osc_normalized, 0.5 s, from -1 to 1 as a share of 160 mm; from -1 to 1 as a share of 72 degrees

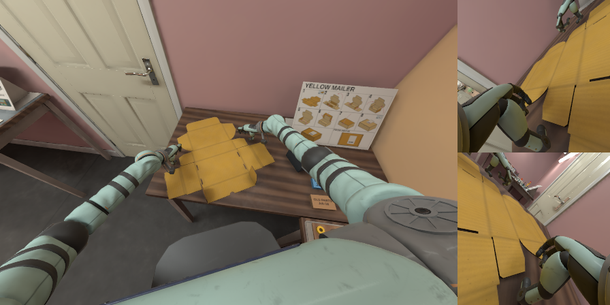R 610 -243 817, 16 18 -97, 68 69 24, 29, tips 13 10 91, 13 68 91, 5 36 63. L 562 116 817, 21 -12 -97, -84 48 -24, 29, tips 13 -10 91, 13 -68 91, 5 -37 63. Base. Head -14 52. Camera 90 -18 1453, 56 -15 -82, -24 -97 1

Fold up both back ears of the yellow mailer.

[0.009, 0.007, -0.068, 0.003, -0.001, 0.000, 0.27, 0.000, 0.000, 0.000, 0.000, 0.000, 0.000, 0.000, 0.000, 0.000, 0.010, 0.011, -0.065, 0.000, 0.000, 0.000, 0.27, 0.000, 0.000, 0.000, 0.000, 0.000, 0.000, 0.000, 0.000, 0.000, 0.000, 0.000, 0.000, 0.000, 0.000]
